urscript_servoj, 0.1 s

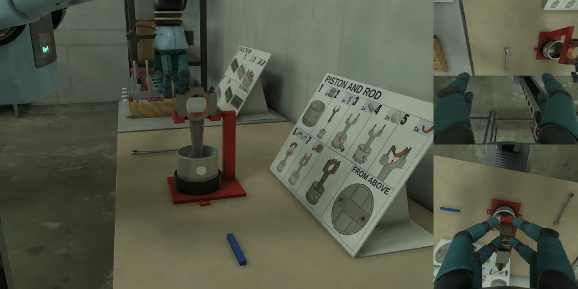R joints 106 8 -95 101 104 -85 -9, 359 57 257, 0 0 -100, -18 98 0, 22, tips 19 -19 131, 19 19 131, -19 12 130, -19 -12 130. L joints 147 72 -115 108 -65 113 -53, 377 346 421, 0 0 -100, 0 -100 0, 112, tips 19 66 131, 19 -66 131, -19 -66 131, -19 66 131. Torso joints 741. Base. Camera 271 -795 416, 21 92 -33, 98 -22 0
servoj([1.8429, 0.1449, -1.6598, 1.7663, 1.8213, -1.4752, -0.1560]) # right
rq_move(206) # right
set_thumb([0.019, -0.019, 0.131]) # right
set_index([0.019, 0.019, 0.131]) # right
set_middle([-0.019, 0.012, 0.130]) # right
set_ring([-0.019, -0.012, 0.130]) # right
servoj([2.5577, 1.2620, -1.9998, 1.8793, -1.1315, 1.9757, -0.9246]) # left
rq_move(0) # left
set_thumb([0.019, 0.066, 0.131]) # left
set_index([0.019, -0.066, 0.131]) # left
set_middle([-0.019, -0.066, 0.131]) # left
set_ring([-0.019, 0.066, 0.131]) # left
set_torso([0.741])
set_base([0.000, 0.000, 0.0000])

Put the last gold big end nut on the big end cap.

servoj([1.8783, 0.0938, -1.6928, 1.7123, 1.8597, -1.4419, 0.5169]) # right
rq_move(205) # right
set_middle([-0.019, -0.007, 0.121]) # right
set_ring([-0.019, 0.006, 0.121]) # right
servoj([2.5580, 1.2616, -1.9994, 1.8779, -1.1311, 1.9762, -0.9254]) # left
set_base([0.000, 0.000, 0.0001])
